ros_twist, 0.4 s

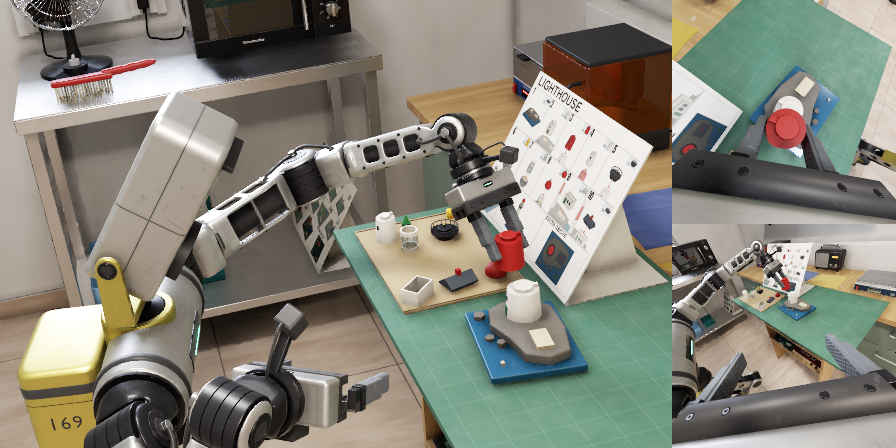R 304 -285 278, 43 80 -42, 89 -46 5, 110. L 600 209 134, 30 -51 -81, -86 -50 0, 47. Base. Camera 334 -1180 927, 0 89 -46, 99 -5 -10

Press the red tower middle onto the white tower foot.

right_twist: {linear: {x: 0.000, y: 0.000, z: 0.000}, angular: {x: 0.00, y: 0.00, z: 0.00}}
right_gripper: {position: 0.110}
left_twist: {linear: {x: 0.001, y: -0.034, z: -0.015}, angular: {x: 0.00, y: 0.00, z: -0.40}}
left_gripper: {position: 0.037}
cmd_vel: {linear: {x: 0.000, y: 0.000}, angular: {z: 0.000}}
